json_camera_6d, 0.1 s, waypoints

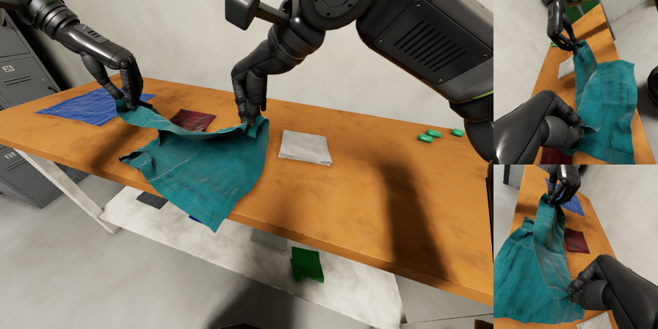R 2 -94 342, -5 72 69, -62 -56 55, 0, tips 13 41 125, 21 51 126, 1 50 126, -13 47 122, -27 49 109. L -268 -142 383, -3 71 71, -99 5 -10, 0, tips 15 -40 125, 21 -51 126, 3 -46 125, -12 -47 121, -27 -49 110. Head -10 30. Camera 1213, 4 -73 -69
{"right": {"position": [0.002, -0.094, 0.342], "rotation": [-0.786, 0.399, -0.473, -0.617, -0.565, 0.548], "gripper": 0.000, "thumb": [0.013, 0.041, 0.125], "index": [0.021, 0.051, 0.126], "middle": [0.001, 0.050, 0.126], "ring": [-0.013, 0.047, 0.122], "little": [-0.027, 0.049, 0.109]}, "left": {"position": [-0.268, -0.142, 0.383], "rotation": [0.108, 0.704, -0.702, -0.994, 0.052, -0.101], "gripper": 0.000, "thumb": [0.015, -0.040, 0.125], "index": [0.021, -0.051, 0.126], "middle": [0.003, -0.046, 0.125], "ring": [-0.012, -0.047, 0.121], "little": [-0.027, -0.049, 0.110]}, "head": [-0.171, 0.519]}

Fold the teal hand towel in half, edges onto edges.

{"right": {"position": [0.024, -0.115, 0.308], "rotation": [-0.781, 0.402, -0.479, -0.623, -0.557, 0.549], "gripper": 0.000, "thumb": [0.019, 0.078, 0.108], "index": [0.019, 0.032, 0.117], "middle": [0.005, 0.039, 0.120], "ring": [-0.013, 0.047, 0.122], "little": [-0.027, 0.050, 0.109]}, "left": {"position": [-0.256, -0.178, 0.349], "rotation": [0.114, 0.705, -0.700, -0.993, 0.059, -0.102], "gripper": 0.000, "thumb": [0.019, -0.074, 0.107], "index": [0.019, -0.030, 0.115], "middle": [0.005, -0.037, 0.120], "ring": [-0.012, -0.047, 0.121], "little": [-0.027, -0.049, 0.110]}, "head": [-0.173, 0.519]}
